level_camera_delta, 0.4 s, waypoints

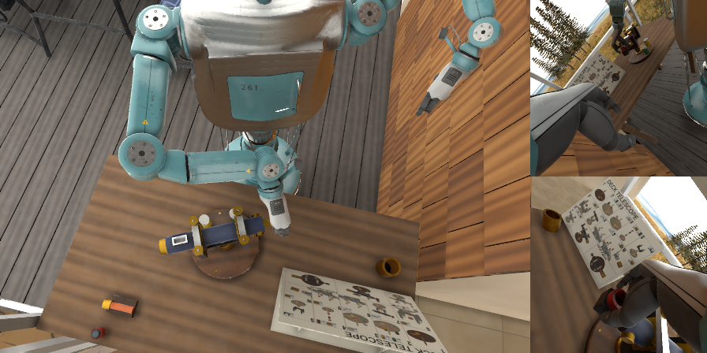R 61 928 202, 0 100 0, 23 0 -97, 34, tips 15 13 124, 15 81 126, 6 44 74. L 481 817 525, 0 100 0, 56 0 83, 33, tips 15 -14 124, 15 -80 125, 6 -44 74. Base. Camera 1122, 2 94 34, 100 -2 0

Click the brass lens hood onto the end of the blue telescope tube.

R502500494501499499501t500500500i500500500m500500499 L500501499500500500499t500500500i500500500m500500500 B500500500
